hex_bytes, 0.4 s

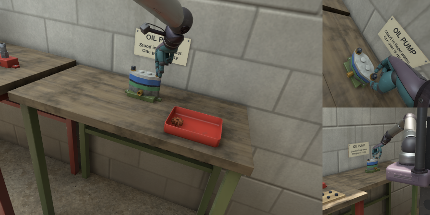R 28 267 784, 0 100 0, -21 0 98, 17, tips 15 24 124, 15 69 125, 6 44 74, -10 40 66, -22 39 60. Base. Camera 389, 7 47 88, 99 -14 0

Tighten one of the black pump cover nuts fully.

800800800800800800E6E8068508028007C7801800800800800800800800800800800800800
